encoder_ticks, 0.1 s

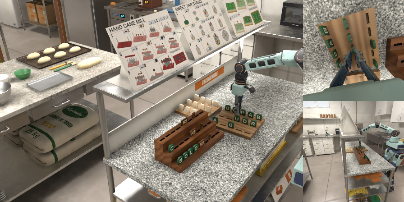R joints 57 65 52 73 -51 66 -5, 560 -303 90, 0 1 -100, -6 100 1, 15. Torso joints 435. Base. Camera -120 1228 1046, 58 -66 -48, -76 -65 -4
2701,2786,2639,2879,1468,2797,1989,15,435,0,0,2048

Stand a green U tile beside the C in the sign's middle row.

2700,2789,2636,2878,1466,2793,1989,25,435,0,0,2048
